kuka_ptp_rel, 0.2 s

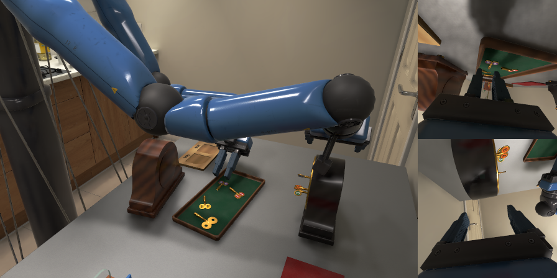R joints 16 44 62 50 -97 -75, 712 -217 205, 26 72 -64, -94 34 0, 86. L joints -19 22 70 51 -96 -92, 472 -101 40, -33 -70 -63, 91 -42 0, 24. Torso joints 716. Base. Camera 471 -820 493, -5 90 -44, 100 5 0

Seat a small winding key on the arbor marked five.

R: PTP_REL {A1 0.00, A2 0.30, A3 -0.82, A4 -0.04, A5 0.27, A6 -0.33}
L: PTP_REL {A1 -0.01, A2 0.31, A3 -0.10, A4 0.03, A5 -0.18, A6 0.24}
